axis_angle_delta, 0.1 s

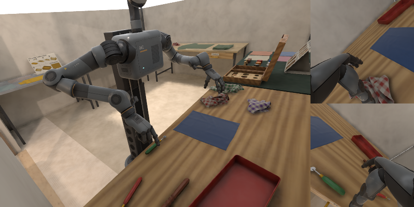R 348 -351 911, 0 0 -100, 100 0 0, 71, tips 17 -13 122, 29 105 124, 6 44 75, -13 40 67. L 418 271 923, 0 -1 -100, -97 24 0, 96, tips 17 13 122, 29 -106 123, 6 -107 125, -18 -107 121. Base. Camera 749 -716 1379, -58 66 -47, 78 61 -11

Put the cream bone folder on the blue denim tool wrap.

right position: 0.5 -0.5 -0.1; rotation: 0.00 0.00 -1.00 2.0; gripper: 6.7; thumb: 0.0 0.2 0.1; index: -0.1 -0.6 0.2; middle: 0.0 0.0 0.0; ring: 0.0 0.0 0.0
left position: 0.0 0.0 0.0
base: 0.0 0.0 0.0
